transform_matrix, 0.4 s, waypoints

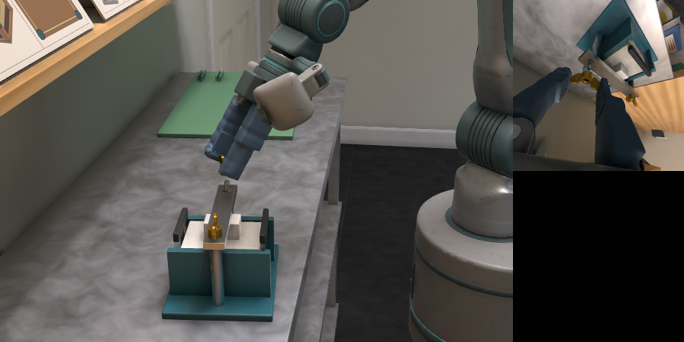R 338 482 162, 34 42 -84, -78 62 0, 44. Base. Camera -118 1296 574, 41 -81 -41, -90 -44 -2
matrix: -0.524 -0.782 0.337 0.338 -0.662 0.623 0.417 0.482 -0.536 -0.005 -0.844 0.162; gripper: 0.044
base: 0.000 0.000 0.000

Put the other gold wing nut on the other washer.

matrix: -0.522 -0.784 0.335 0.336 -0.661 0.620 0.422 0.486 -0.539 -0.001 -0.842 0.161; gripper: 0.034
